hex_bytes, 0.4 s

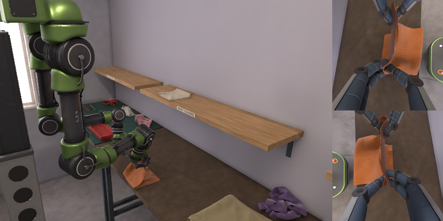R -117 706 1178, 14 81 57, 73 -48 49, 0, tips 0 -6 146, 12 5 147, -12 5 147. L -183 707 1282, 58 81 -8, -73 48 -49, 0, tips 0 7 146, 12 -6 148, -12 -6 148. Base. Camera 1607, 0 33 94, 100 0 0

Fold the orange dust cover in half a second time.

76388E9909E581C8D0FFF8008008008008008008008008007537659A261280872DFFF800800800800800800800800800800800800
